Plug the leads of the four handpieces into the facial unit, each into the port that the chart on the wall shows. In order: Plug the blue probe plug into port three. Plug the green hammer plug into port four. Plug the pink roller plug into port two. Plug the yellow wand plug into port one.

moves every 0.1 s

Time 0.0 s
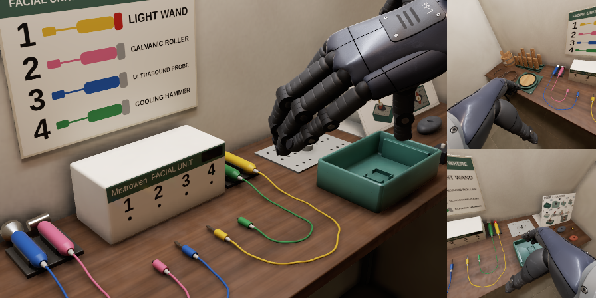C524 R570546467459591489499512599096t515488623i521606624m504606625r487607622l472604602e658528472 L527543358488594533599509511096t515512623i521394624m504394625r487393622l472396602e547535277

R502499500 L502499500
Lm500502500
Li498500500m500519499r500511501l500502501
Li496500500m500544485r500542494l502524507
R501500499 Li495500500m501556462r502564467l506554496
Lm502542456r503552448l507562468
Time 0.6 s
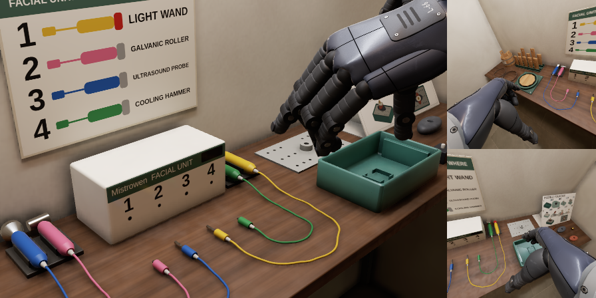C524 R570546467460591489499512599096t515488623i521606624m504606625r487607622l472604602e658528472 L527543358488594533599509511076t515512623i517395624m505447601r488449604l476436606e547535277

Li498500500m502519468r502525456l504539454
Ll502512462
Lm501501493
Lm500500495r500500495l501500494
Re497506501 Lr500500498l500500498
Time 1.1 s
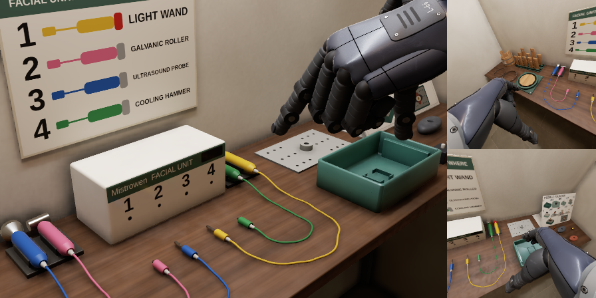C524 R570546467460591489499512599096t515488623i521606624m504606625r487607622l472604602e657528472 L527543358488594533599509511072t515512623i516395624m506456575r490461569l479461560e547535277

Re493514502 Lr500500498l500500499
Re490519502 Lr500500498
hold
hold
Lr500499499
hold
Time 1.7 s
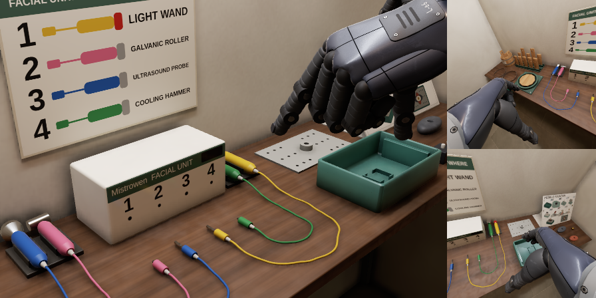C524 R570546467459591489499512599096t515488623i521606624m504606625r487607622l472604602e654533472 L527543358488594533599509511072t515512623i516395624m506456574r490460566l479461560e547535277

R502499500
hold
B503498500
B511493500
B522485500
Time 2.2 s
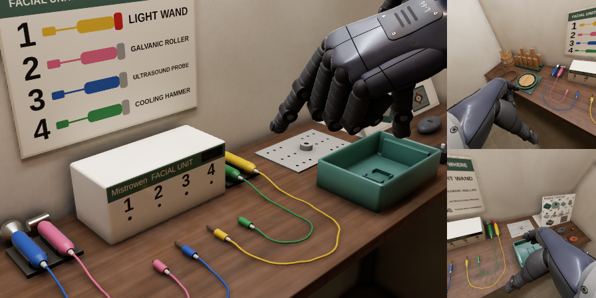C524 R569545469459591490499511599096t515488623i521606624m504606625r487607622l472604602e654533474 L527543360488593534599509511072t515512623i516395624m506456574r490460566l479461560e546535279

B532478500
B541473501
B547469501
B549467500
L500500498 B549467500
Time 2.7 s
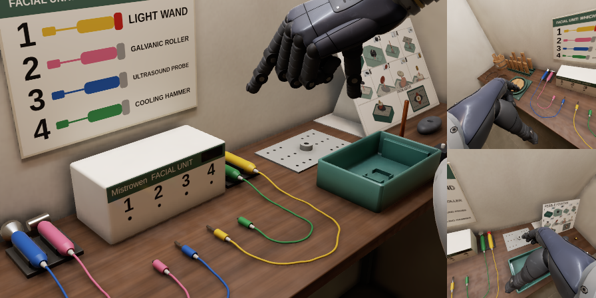C524 R565546500460591489499512599096t515488623i521606624m504606625r487607622l472604602e650533501 L522543392488594533599509511072t515512623i516395624m506456574r490460566l479461560e543535306

B546469501
B540473501
B531479500
B522485500
B511493500
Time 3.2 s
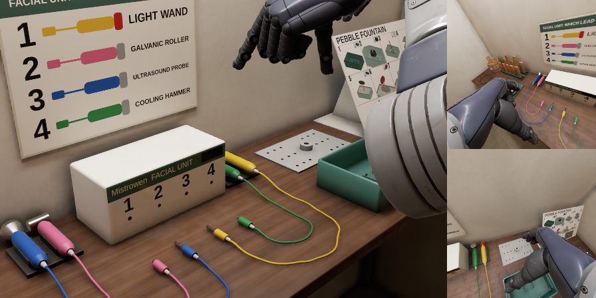C524 R562546521459591488499512599096t515488623i521606624m504606625r487607622l472604602e646533525 L519543413488594533599509512072t515512623i516395624m506456574r490460566l479461560e540535329

hold
hold
hold
hold
hold
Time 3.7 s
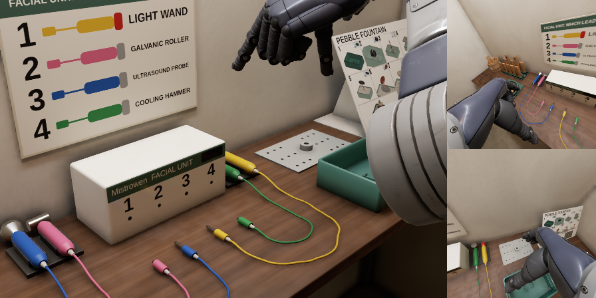C524 R562545520460591489499512599096t515488623i521606624m504606625r487607622l472604602e646533526 L519543411488594533599509512072t515512623i516395624m506456574r490460566l479461560e539535330

hold
hold
hold
hold
L497511503501498500500t500498500i500501500
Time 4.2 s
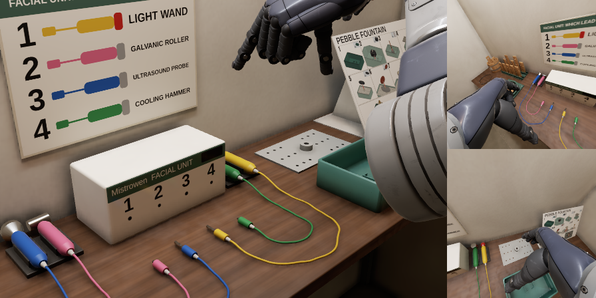C524 R562545520460591489499512599096t515488623i521606624m504606625r487607622l472604602e646533526 L519544412488593533599509512072t515512623i516395624m506456574r490460566l479461560e539535330

L492523508501495500500t500490501i500509501
L488533511502493500500t500488501i500511501
L486540513503492500500t500487499i499515496e492512505
L485544513503491500500t500488494i499514490e490512508
L485545513503490501500t500487486i500515483e487511513
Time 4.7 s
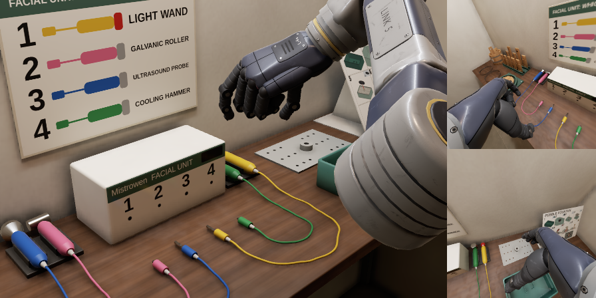C524 R562546520460591489499512599096t515488623i521606624m504606625r487607622l472604602e646533526 L511565419484592535596507527042t515494621i515416618m506456574r490460566l479461560e535541333

L485545514503490501500t500488485i501511487e485512514
L485545515503490500500t501489488i502510493e483514517
L484545514503490500500t501491495i500502500e483518519
Re500500500 L484545514503490501500t501490496i501507497m500500499r500500499l500500499e484522520
L484545514503490501500t500497499i500504499m500501500r501500500l501500500e485525522
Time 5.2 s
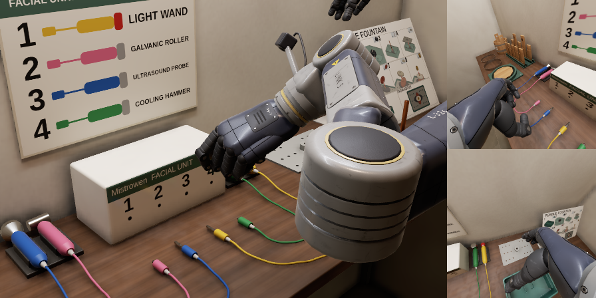C524 R562546520460591489499512599096t515488623i521606624m504606625r487607622l472604602e646533526 L501590427477590537590505544020t517477606i517428607m506456574r490460566l478461559e527550342

L484545514503490500500t500498499m500500501r500500501e487525523
L484545514503490500500i500501501m500500501r500500501e489525523
L484545514503490501500e491526523
L485545514503491501500t501496499i501506498m500500499r500500499l500500499e494528523
L486545514503491500500t501489497i502512495m500500497r500500497l500500498e496528523
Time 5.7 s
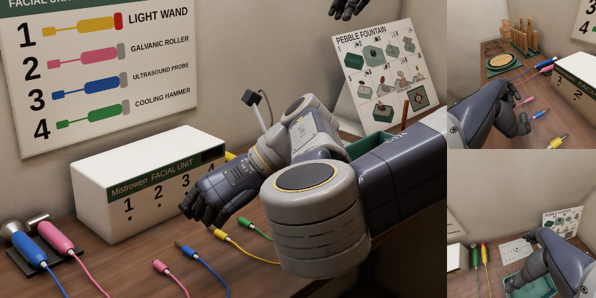C524 R562546520460591489499512599096t515488623i521606624m504606625r487607622l472604602e646533526 L492616435470588537580502560015t517475605i517433607m506457574r490460566l479461559e522565354

L487545514503492500500t501500501i500499501m500500499r500500499l499500500e498527523
L488543513502493500500t500503501i499495502m500500501r500500501l500500501e500526522
L491537510501495500500e501521519
L494528507501497500500e501514514
L498514503
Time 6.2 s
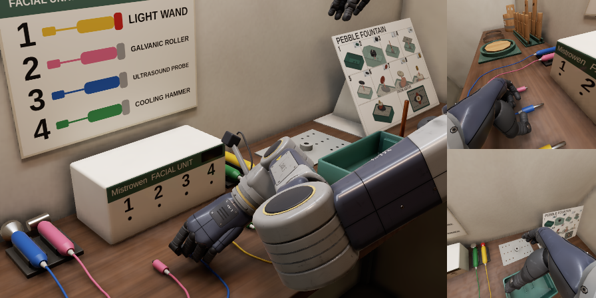C524 R562546520460591489499512599096t515488623i521606624m504606625r487607622l472604602e646533526 L486636441467587536574500567017t517476606i517431608m506457574r490460566l479461560e522577364

L500503501
hold
hold
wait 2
L502498499
hold
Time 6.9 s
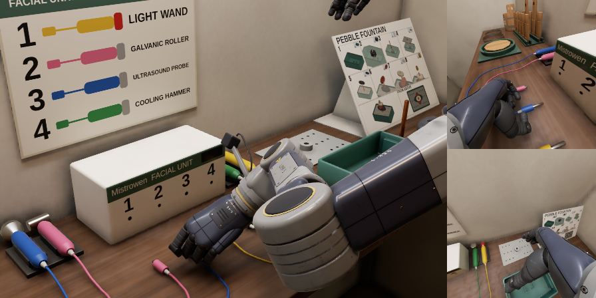C524 R562546520460591489499512599096t515488623i521606624m504606625r487607622l472604602e646533526 L486636441467587537574500567017t517476606i517431608m506457574r490460566l479461560e522577365

hold
L501499500
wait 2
L498508503
L495517506
L496518506500501501500
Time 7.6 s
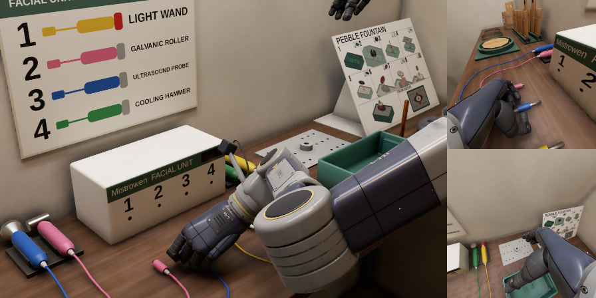C524 R562546520460591489499512599096t515488623i521606624m504606625r487607622l472604602e646533526 L484641443467587537574500567017t517476606i517431608m506457574r490460566l479461560e523579367

L498513503e500503506
L500506500
hold
Lt499500501
hold
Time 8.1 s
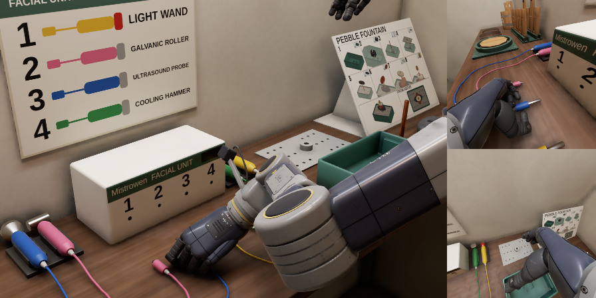C524 R562546520460591489499512599096t515488623i521606624m504606625r487607622l472604602e646533526 L484643443466587537575501567017t518476606i517431607m506457574r490460566l479461560e523580368

Lt499496501i500504501
L501501500t500495500
L501500500i501505500
Lt500497500i501505500
L501501500i501505500
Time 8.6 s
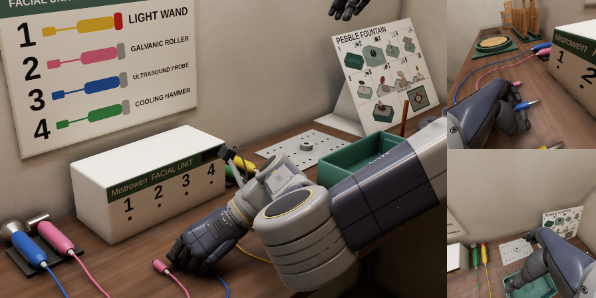C524 R562546520460591489499512599096t515488623i521606624m504606625r487607622l472604602e646533526 L484643443466587537575501567009t518471606i518437608m506457574r490460566l479461560e523580368

Lt500498500i501505500
Li500505500
Lt499502500i500505500
Li500505500
Li500505500
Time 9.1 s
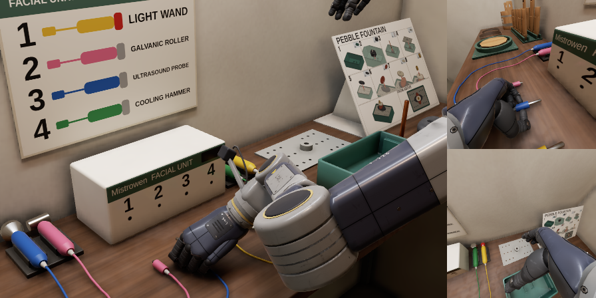C524 R562546520460591489499512599096t515488623i521606624m504606625r487607622l472604602e646533526 L484643443466587537574501567006t518472606i518443608m506457574r490460566l479461560e523580368

Lt500500501i500501500
L502499500t500495499i501504498m500500499r500500499l500500499
L502488500t501489497i502508495m500500497r500500497l500500497
L502476501t501486494i503512492l501500497
L505471508500499499500t500492496i501509495m500500497r500500497e493489508
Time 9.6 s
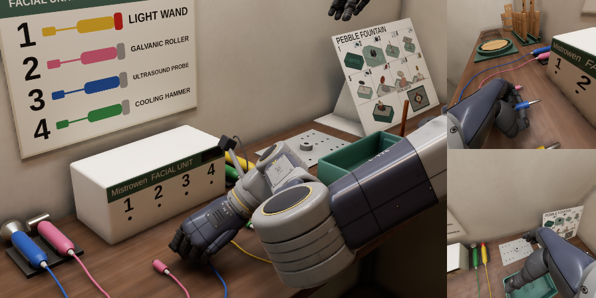C524 R562546520460591489499512599096t515488623i521606624m504606625r487607622l472604602e646533526 L484637444467587537574500567002t518468606i518444608m506457572r490460564l479461557e522578367

L509472518499498499500t500496498i501506497m500500497r500500497l501499497e491490521
L514480532498497499500m500500497e491495538
L518489542497497498500m500500497r500500497e494500551
L518495545497497497500m500500497r500500497l500500498e499502555
L513500542498497498500m500500497l500500498e503501551
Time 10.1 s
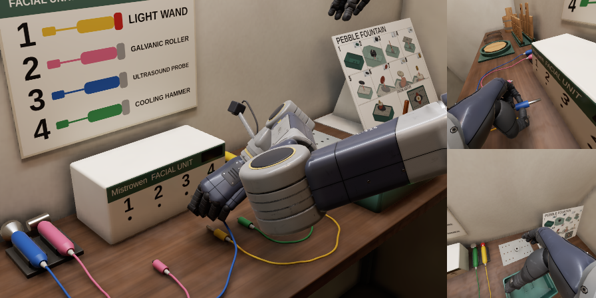C524 R562546521460591489499512599096t515488623i521606624m504606625r487607622l472604602e646533526 L492629464469590531571500571002t518467606i518443609m506457567r490460559l479460554e519576388

L502508530499498499500t500496497i502509495m500500497r500499497l500500498
L493513517t500494496i502510494m500500497l500499498
L494509507t500493496i502511494m500499498
Lt500492495i502512493m500499498r499499499
Lt500493496i502511494m500499499l500499499
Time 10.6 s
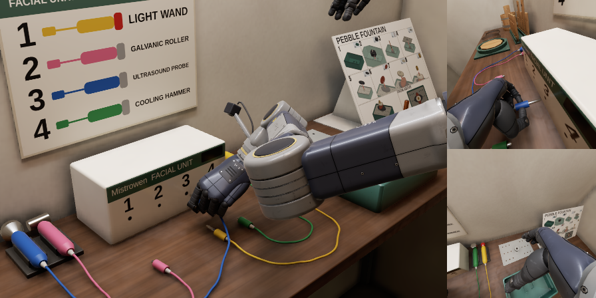C524 R562546520460591489499512599096t515488623i521606624m504606625r487607622l472604602e646533526 L490634471469590530570500572002t518467606i518443608m506456563r490459557l479459551e521577399

Lt500497498i501508496m500499499r499499499
L500499500r500498499
L498500502500499500500
L497500504500498499500
L496500506499498499500
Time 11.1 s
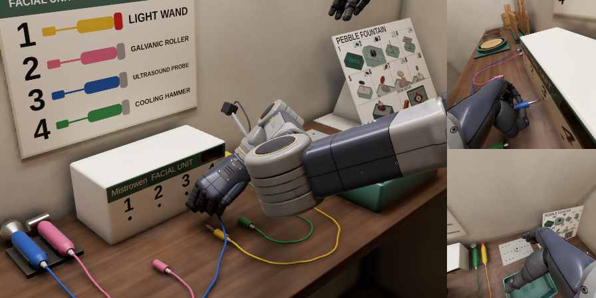C524 R562546520460591489499512599096t515488623i521606624m504606625r487607622l472604602e646533526 L489634472469590529568500573003t518467606i518443609m506455562r490457556l478458551e521577400

L494499507
hold
hold
hold
hold
hold
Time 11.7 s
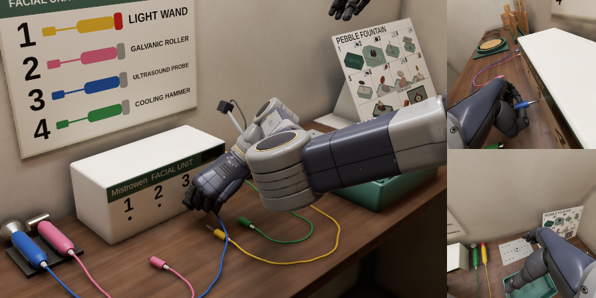C524 R562546520460591489499512599096t515488623i521606624m504606625r487607622l472604602e646533526 L487634474469591529568500573003t518467606i518443609m506455562r490457556l478458551e522577402

L498499503499498502500t500496497i502509495
L495499507498497503500t501493496i503512493
L494499508499496501500
L494498508502495498500t501491495i501514492
L495498509507495494500t501489494i496515490e500496506
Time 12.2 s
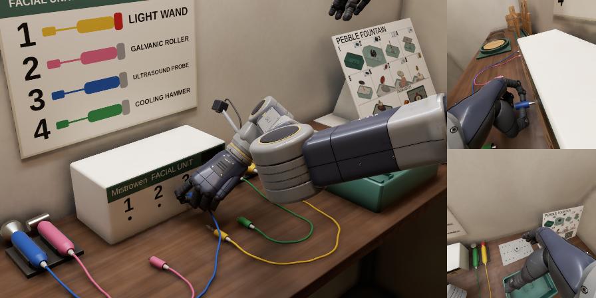C524 R562545520460591489499512599096t515488623i521606624m504606625r487607622l472604602e646533526 L485634476466591525563501578002t517466606i525443609m506455562r490457556l478458551e523577408

L494498509509496492500t503487492i497517488
L493499508503495498500t505485492i503519487
L493499508495495505500t507484491i505521485
L494499509491494509500t508482489i505522483
L495499509492493509500i505522484
